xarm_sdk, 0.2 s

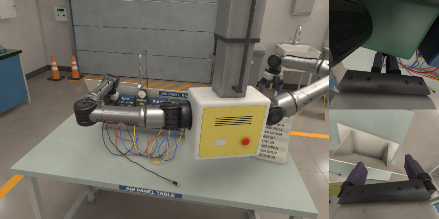R 326 -402 328, 0 0 -100, 0 -100 0, 94. L 471 527 197, 16 18 -97, -31 -92 -22, 13. Base. Camera -921 420 828, 89 -15 -43, -15 -99 3
right.set_servo_cartesian([326.3, -402.2, 328.2, 180.0, 0.0, -0.1])
right.set_gripper_position(850)
left.set_servo_cartesian([470.8, 527.0, 197.4, -167.3, -5.4, -19.9])
left.set_gripper_position(118)
base.move(0.0, 0.0, 0.0)

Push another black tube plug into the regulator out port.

right.set_servo_cartesian([326.5, -402.1, 328.2, 180.0, 0.0, -0.1])
left.set_servo_cartesian([470.9, 527.3, 197.5, -167.3, -5.3, -20.0])
left.set_gripper_position(0)
